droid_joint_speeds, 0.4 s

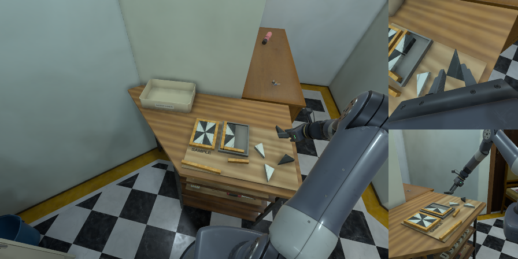R joints 30 58 72 -126 -48 -106, 633 -178 87, 50 40 -77, 63 -78 0, 39. Torso joints 528. Base. Camera 19 165 750, 65 11 -76, 16 -99 0

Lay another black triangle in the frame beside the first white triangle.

[-0.33, -0.35, 0.71, 0.49, 0.47, -0.19, 0.74, 0.000, 0.000, 0.000, 0.000]
